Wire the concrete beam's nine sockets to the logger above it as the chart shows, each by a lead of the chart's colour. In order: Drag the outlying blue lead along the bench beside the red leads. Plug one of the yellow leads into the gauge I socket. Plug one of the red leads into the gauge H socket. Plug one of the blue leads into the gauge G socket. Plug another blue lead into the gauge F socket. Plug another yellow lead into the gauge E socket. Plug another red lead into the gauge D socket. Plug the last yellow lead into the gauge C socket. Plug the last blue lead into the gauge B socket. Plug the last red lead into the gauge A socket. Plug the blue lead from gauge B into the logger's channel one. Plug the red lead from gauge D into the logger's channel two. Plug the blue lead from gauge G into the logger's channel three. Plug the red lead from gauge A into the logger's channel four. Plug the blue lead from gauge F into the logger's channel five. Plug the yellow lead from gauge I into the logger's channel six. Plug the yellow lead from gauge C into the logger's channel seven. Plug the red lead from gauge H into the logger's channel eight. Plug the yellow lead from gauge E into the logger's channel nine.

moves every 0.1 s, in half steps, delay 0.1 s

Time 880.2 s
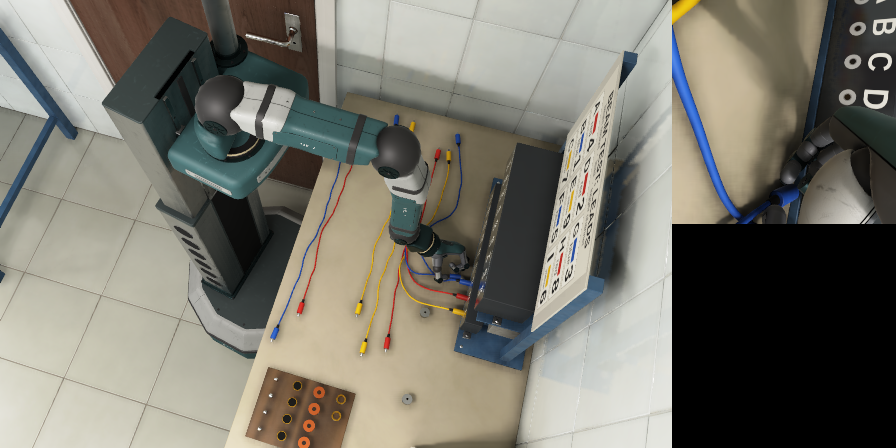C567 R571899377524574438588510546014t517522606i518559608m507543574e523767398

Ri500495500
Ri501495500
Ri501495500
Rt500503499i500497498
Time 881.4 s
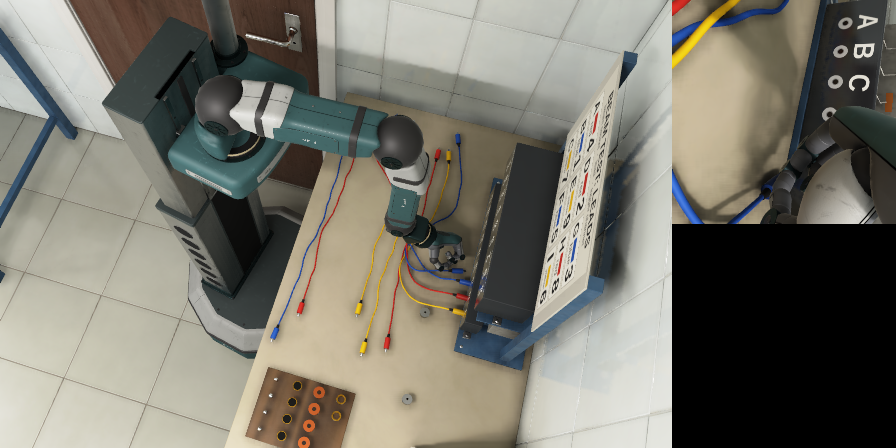C567 R568893382526574438587510549000t518536605i520545606m507543568e523762400

Rt502513493i503489491m500500497
Rt502515492i502491492m500500497
R501500498
Rt502513493i502492493m500501497
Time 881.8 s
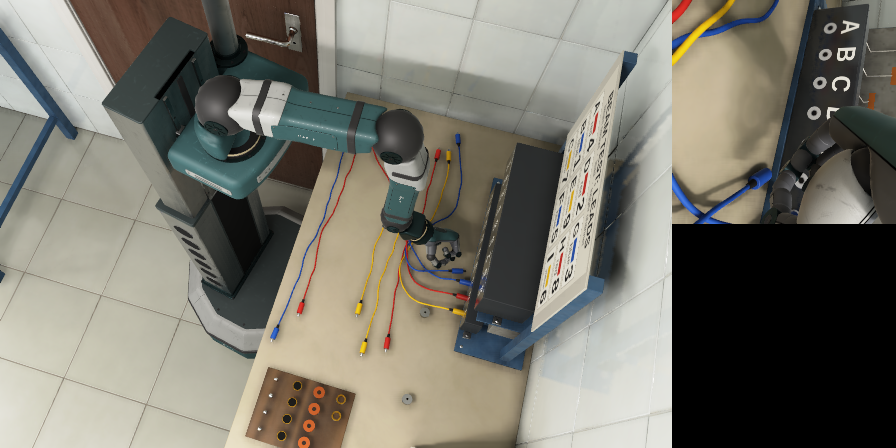C567 R566889382526574438587510549000t518537605i520546606m507544565e523756400

Rt501507496i501496496
Rt501502498i501500498m500501497
R500498500502502499500t500497500i500504501m500501497
R502496499505506497500t500496500i500504501m500501500
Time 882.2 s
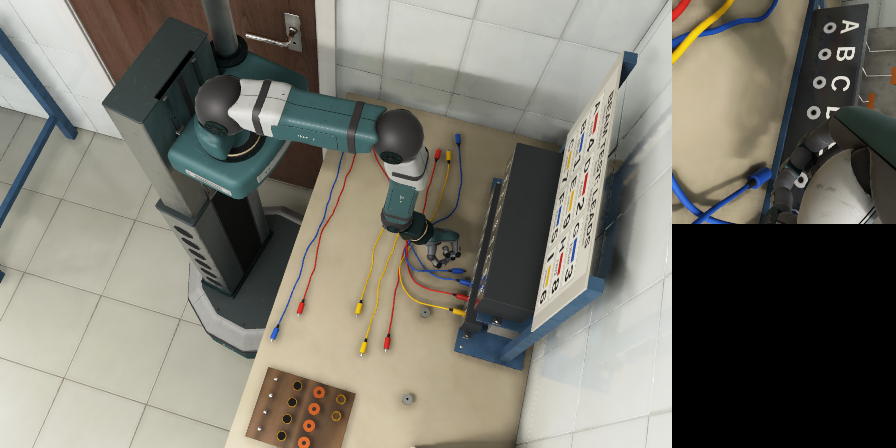C567 R566889382526574438587510548000t518537605i521547605m507545561e523756400

R503494497511510497500i499503502m500500504
R504492495516516494500t501505498i501496498m500499506
R504490495519520493500t502512494i502489493m500499504
R504490493521522491500t500501502i499502502m499499510
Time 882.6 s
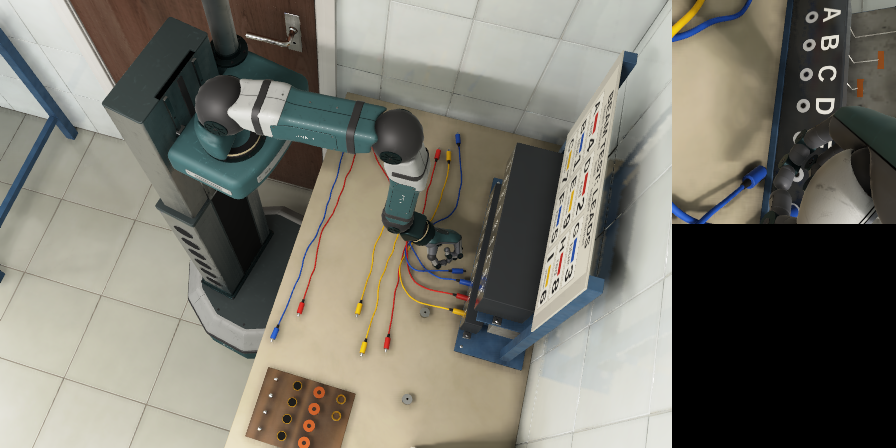C567 R567888381523579443591503541000t518536604i522548606m507544565e523755399

R504492493523524492500t499500503i498505503
R504494495523524490500t500501503
R504494493523524490500t500503501
R504494493523522490500t500504500
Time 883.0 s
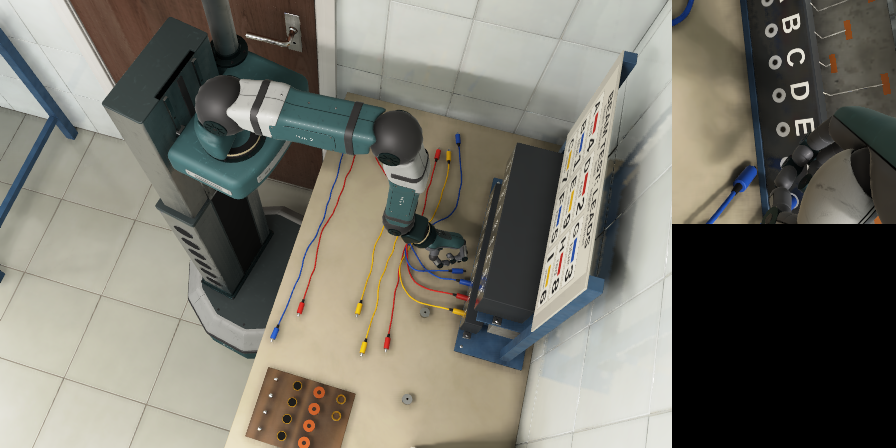C567 R567886381519586453597491524000t517538606i520552608m506544574e522754398

R504492493522522489500t500501499i500499499
R504494493522522489500t501507495i501493495m500500498
R505496491521522491500t502513491i503487490m500500497
R505498491519520493500t502514491i503487491m500500497
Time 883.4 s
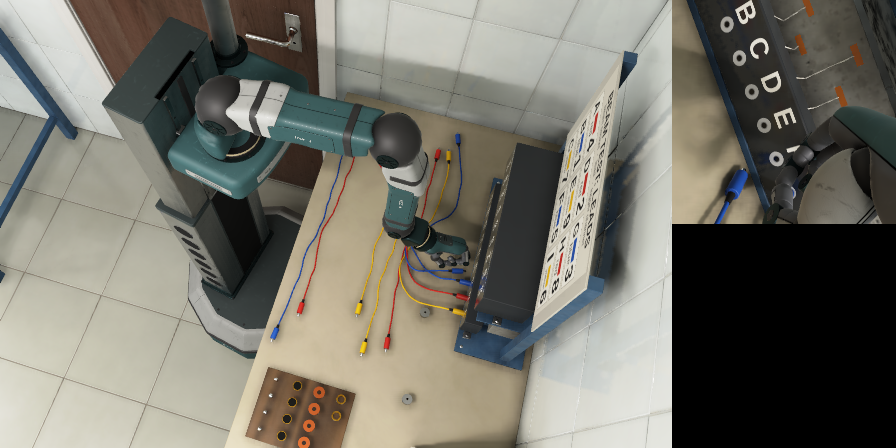C567 R568885379519592465598481505000t518540605i519551607m506544573e521753396

R505498491514516493500t502509495i502492495m500500497
R502500492510510494500t501504497i501496498m500500497
R501500496507506498500t500499499i500501500m500500497
Rt500499500i500501501m500500497
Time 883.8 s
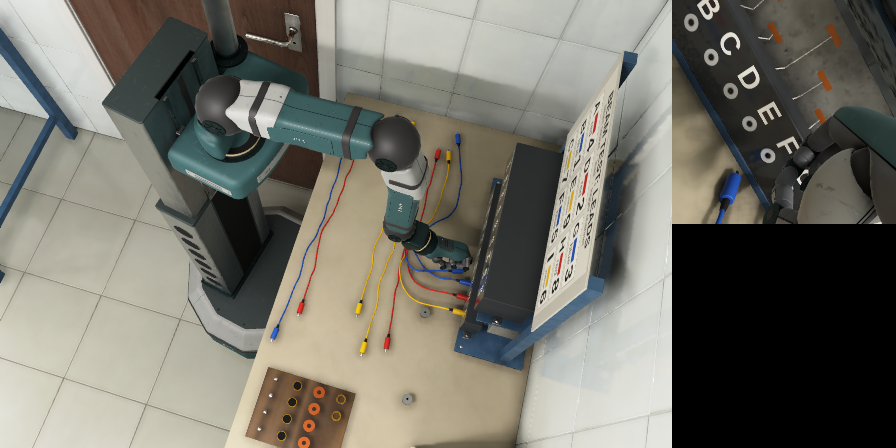C567 R569885378520594472597477493000t518540605i520551606m506544569e521753394

Rm500500497
R500500500500500500500
Rt501506497i501495496m501500500
Rt503506498i500500501m500500502
Rt521515499i498515511m500498516
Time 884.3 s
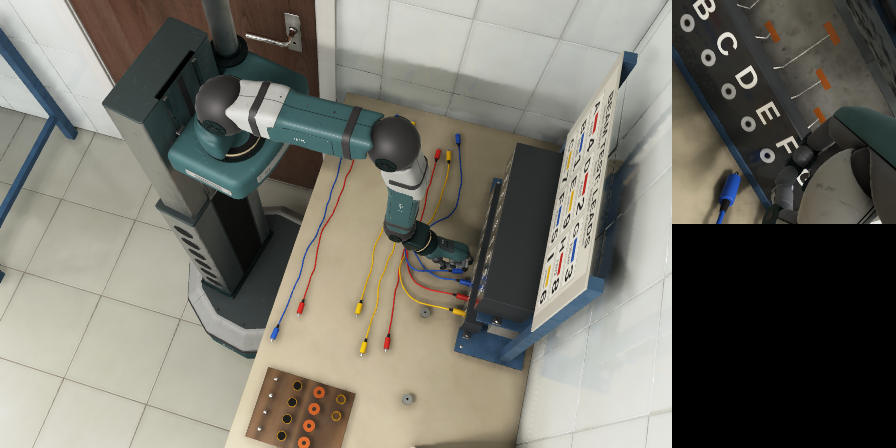C567 R569885378520594473597477492000t518540605i520551606m507544566e521753394

Rt537528494i499559512m497521549
Rt539539483i505583493m497573554
Rt524544474i509572478m498604522
Rt504539472i505547476m501585491
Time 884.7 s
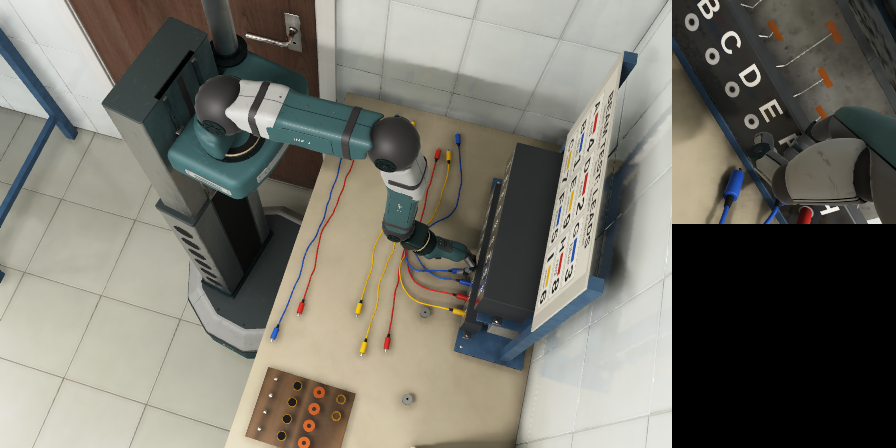C567 R567886378519595474597479492007t559571597i517600624m503585626e521753394

Rt492526480i508537476m502551478
Rt496510491i504522486m501533484
Rt497496503i498502499m500513494
R545486496t496479512i495470509m500467494
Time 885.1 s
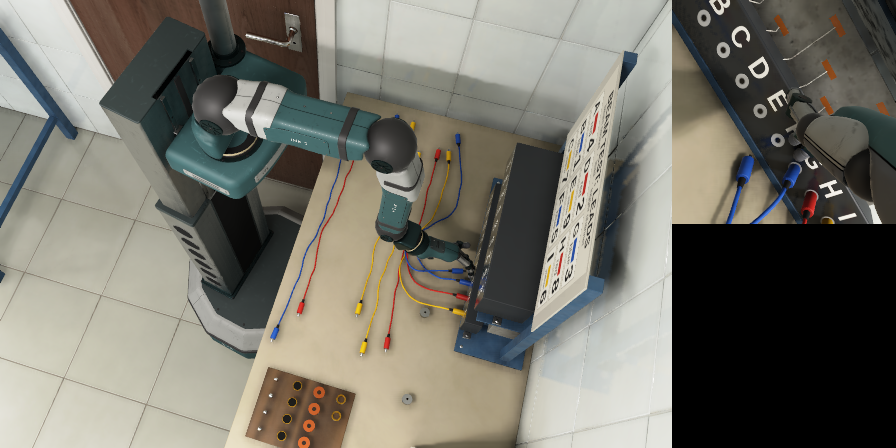C567 R564887379517595474597480491000t558602574i521613621m504610629e520754394

Rt484465513i495447505m501439464
R524498494t472455505i497450501m502446448
Rt471461495i501464497m502471455
Rt481476495i501484497
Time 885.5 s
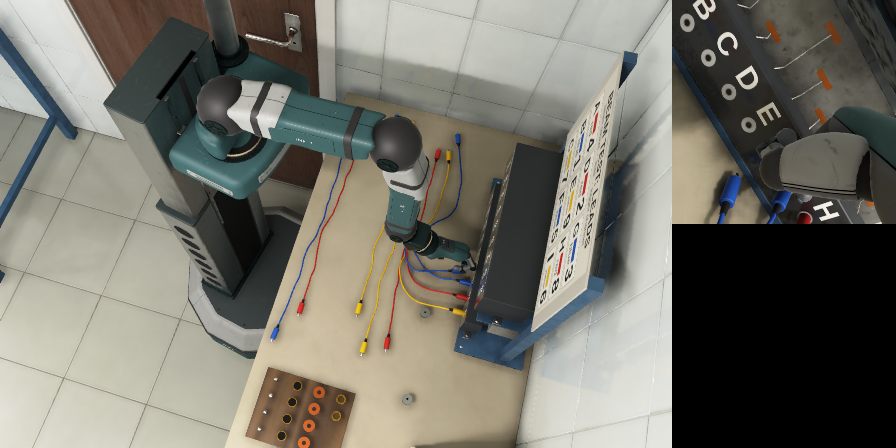C567 R570885378520594473597477492000t537563586i516559628m505546588e521753394

R498498499t491490496i500494498m501499493
R500500500t497497499i500498499m500500497
R502506499t498498499i500498499
R503514497
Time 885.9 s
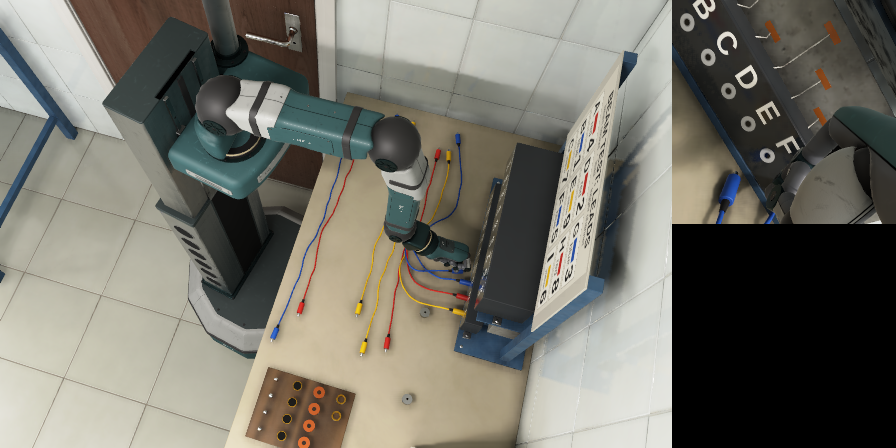C567 R570885378520594473597477492000t523545581i517548625m506544575e521753394

R504526495
R506534493501502498500t499500499
R506536493i500502501
R503532497i500502501
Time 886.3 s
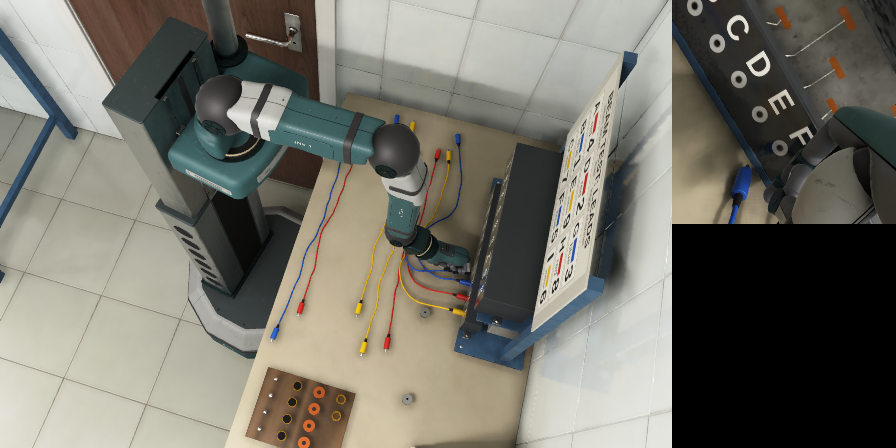C567 R571891377520594473597477491000t522544580i518546624m506544574e521759394

R500524500
R500518500
R501512504
R500504515502498501500
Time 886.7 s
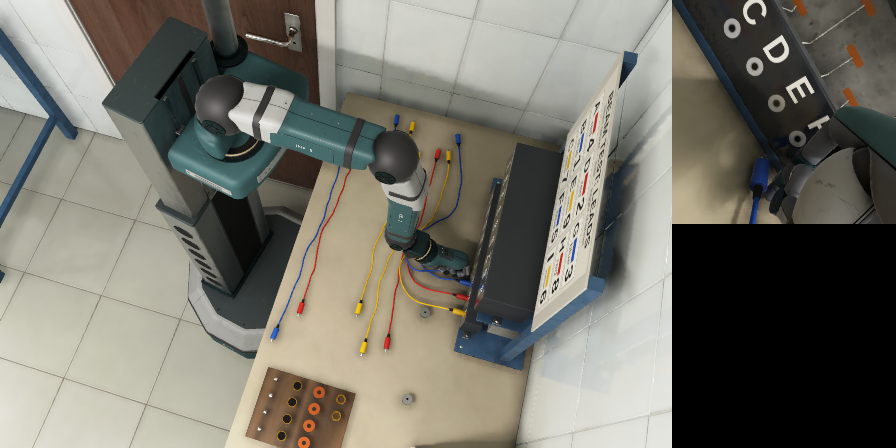C567 R571896377520594473597477491000t521544580i518548625m506544574e521764393

R501500527506500500500
R502500540509500496500
R498500545512502495500
R491500547514504495500
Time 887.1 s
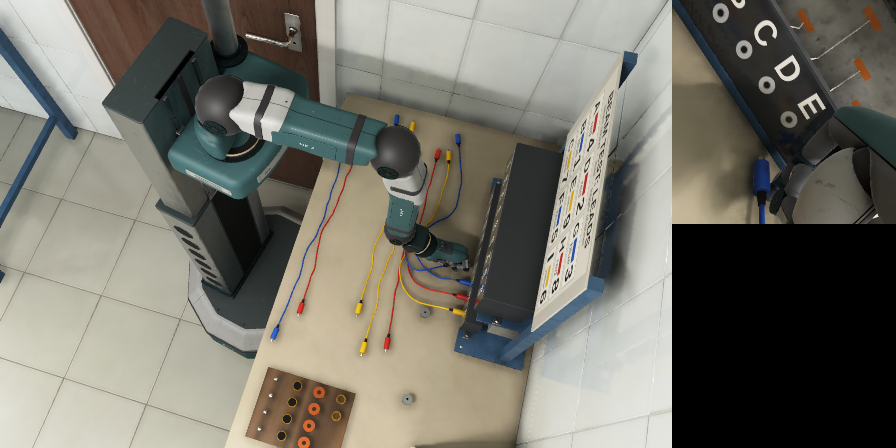C567 R571896383522595478596476490000t521544580i518548625m506544574e522765396

R487500546516504496500
R485500541513504497500
R485500531509502498500
R488500522504500499500
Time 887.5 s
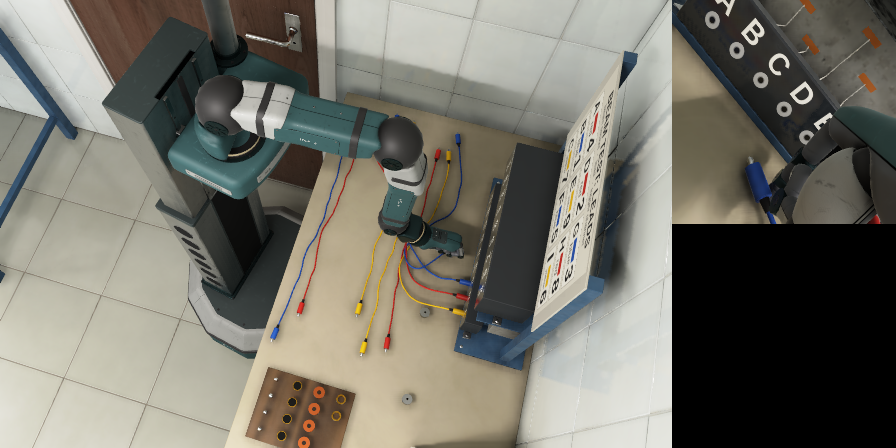C567 R568896392523596487596475485000t521544580i518548625m506544574e524765401

R492492514502500499500
R496480505
R496468499504504501500
R493462496508508500500
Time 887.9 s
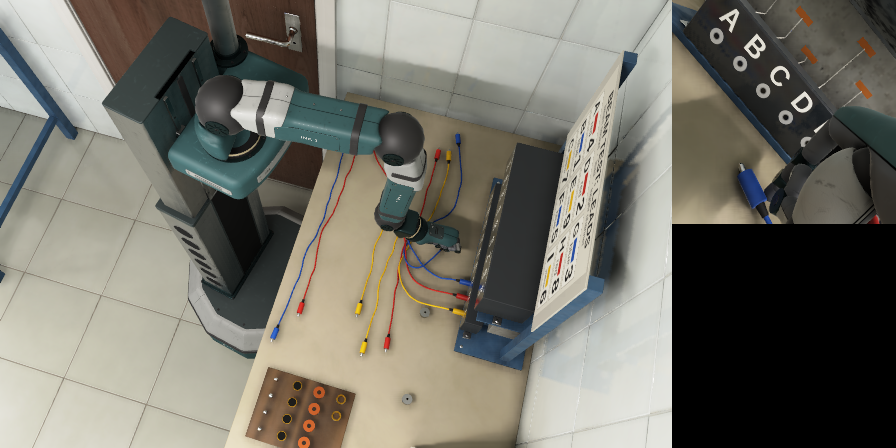C567 R567894395524596488595474484000t521544580i518548625m506544574e524763402

R488462497514512502500
R486466496520518501500
R485470496524522502500
R482474497524522502500
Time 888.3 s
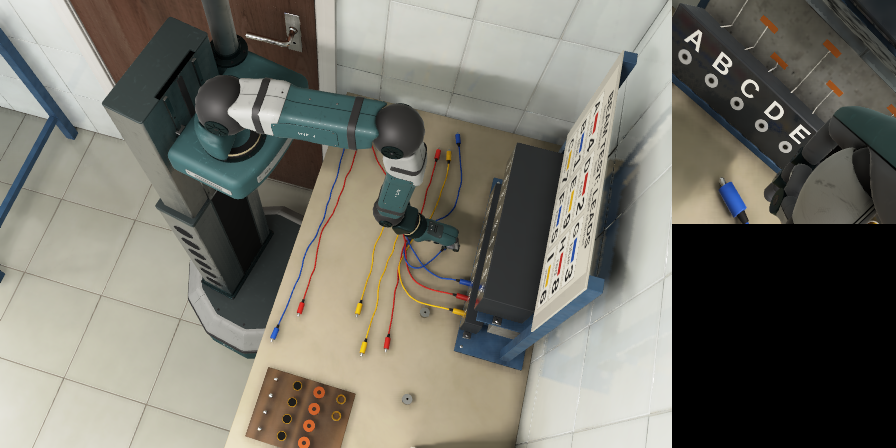C567 R564886394523597498593478471000t521544580i518548625m506544574e523754401

R480474497524522502500
R478474496522522502500
R478476498520520503500
R482478499516516502500
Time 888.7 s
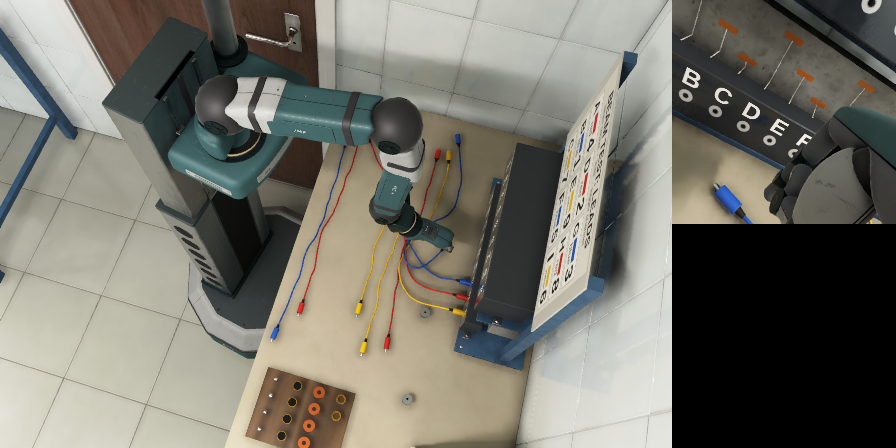C567 R560880394522597511587486453000t521544580i518548625m506544574e521747400

R488484499508510500500
hold
hold
hold
hold
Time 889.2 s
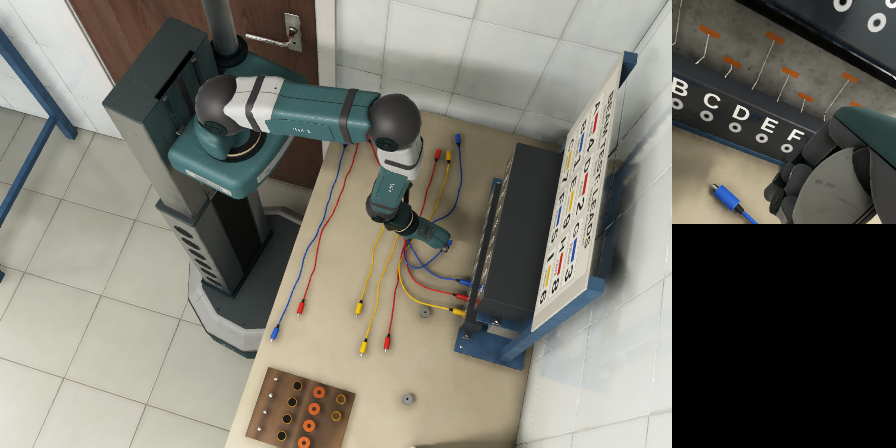C567 R558878394522596515584489447000t521544580i518548625m506544574e520743399

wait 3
R499500502t499501502i499503501
Rt499500515i498517504
R500500500t497483537i498532504
Rt495455541i498549499
Rt495446526i500538497
Rt497459507
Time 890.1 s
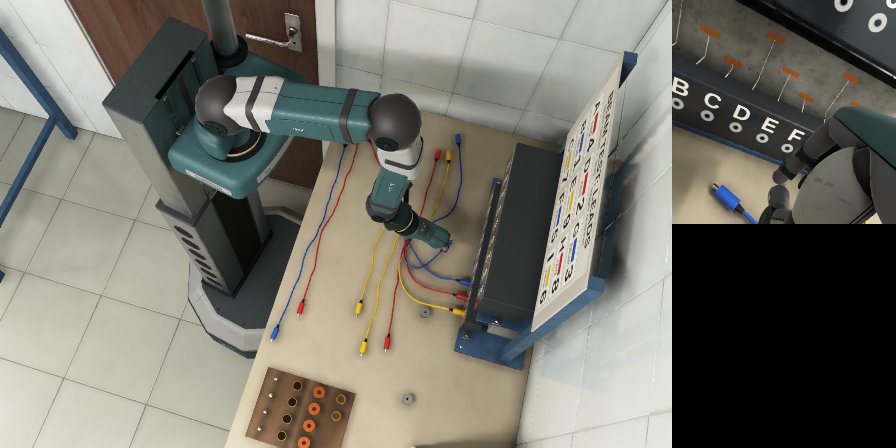C567 R558878395522596515584489447016t518529616i515578629m506544574e520743399

Rt499482499i500513497
Rt500494499
Rt500498500
hold
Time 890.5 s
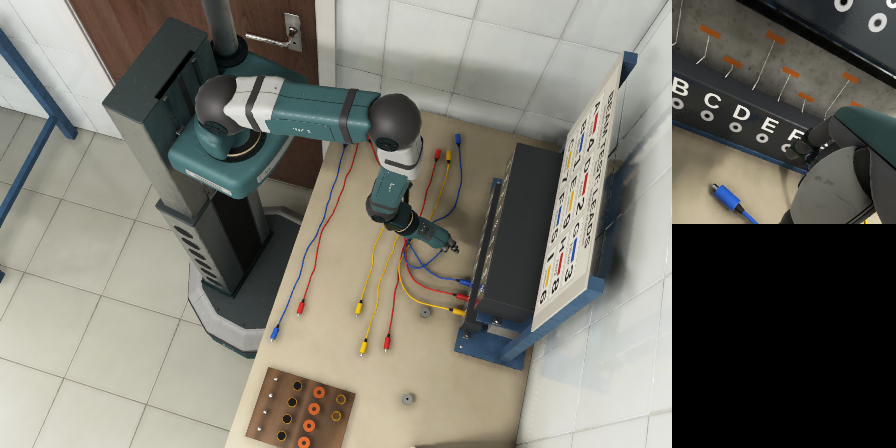C567 R558878395522596515584489447069t515489623i515603625m506544574e520743399

Rt500499500
hold
hold
hold
